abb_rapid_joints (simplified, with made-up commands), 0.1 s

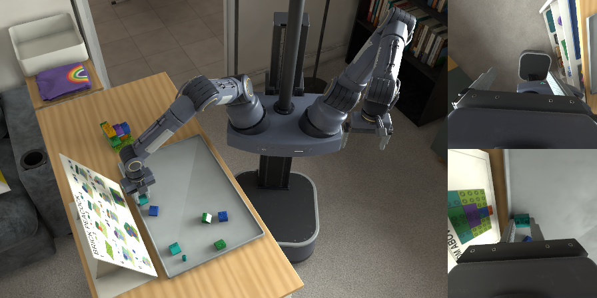R joints 5 49 -57 81 32 55 82, 441 -519 30, 0 0 -100, -61 80 0, 30. L joints -13 5 1 94 -20 87 17, 387 219 310, 0 0 -100, 0 -100 0, 110. Torso joints 543. Base. Camera 1352 -136 1348, -66 -6 -75, -7 100 -1
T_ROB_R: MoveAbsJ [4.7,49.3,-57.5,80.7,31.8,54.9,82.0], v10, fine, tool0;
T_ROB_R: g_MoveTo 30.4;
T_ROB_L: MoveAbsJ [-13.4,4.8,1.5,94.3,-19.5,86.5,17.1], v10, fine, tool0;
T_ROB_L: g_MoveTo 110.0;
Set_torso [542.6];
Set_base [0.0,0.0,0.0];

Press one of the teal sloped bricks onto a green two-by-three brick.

T_ROB_R: MoveAbsJ [4.6,49.4,-57.4,80.8,31.9,54.8,82.1], v10, fine, tool0;
T_ROB_R: g_MoveTo 0.1;
